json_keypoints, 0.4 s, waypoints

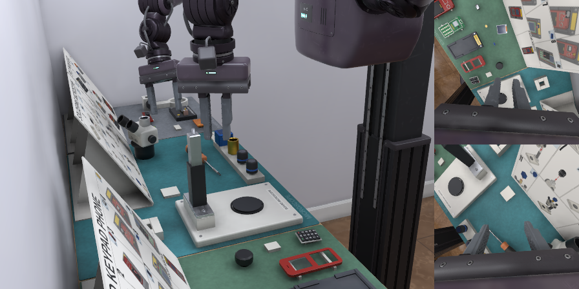R 449 -224 200, 3 39 -92, 81 -54 -21, 62. L 465 267 311, -1 0 -100, 88 -47 0, 20. Base. Camera 686 957 595, -28 -88 -39, -95 32 -4
{"right": {"points": [445.9, -270.7, 310.4, 415.8, -201.3, 208.6, 482.6, -245.9, 191.6]}, "left": {"points": [466.2, 267.5, 430.9, 483.1, 257.6, 310.8, 447.8, 276.6, 311.0]}, "base": [0.0, 0.0, 0.000]}

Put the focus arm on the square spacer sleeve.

{"right": {"points": [449.1, -330.3, 318.5, 420.1, -263.9, 214.4, 477.9, -319.1, 195.5]}, "left": {"points": [466.2, 267.2, 430.9, 483.1, 257.4, 310.8, 447.8, 276.4, 311.0]}}
